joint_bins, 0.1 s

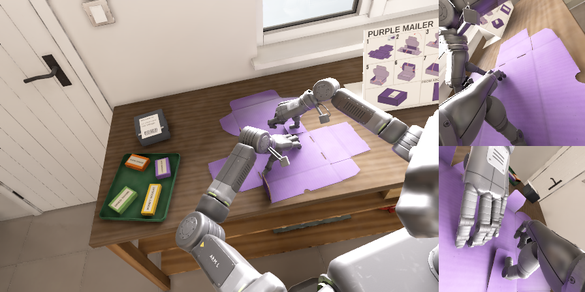R joints 67 20 -43 62 75 -66 -51, 658 -94 13, 18 9 -98, 33 93 14, 29, tips 16 16 107, 16 78 107, 6 43 74, -10 40 66, -21 39 60. L joints 67 20 -61 86 70 -66 -18, 532 -25 -3, 1 -2 -100, -31 95 -2, 96, tips 15 37 105, 21 -130 107, 4 -131 108, -13 -131 104, -30 -124 85. Torso joints 196. Base. Camera 37 274 770, 65 -12 -75, -33 -93 -14

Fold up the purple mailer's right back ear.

128 128 128 128 128 128 128 77 128 128 128 128 128 128 128 128 128 128 128 128 128 128 128 128 128 128 128 128 128 128 255 128 128 128 128 128 128 128 128 128 128 128 128 128 128 128 128 128 128 128
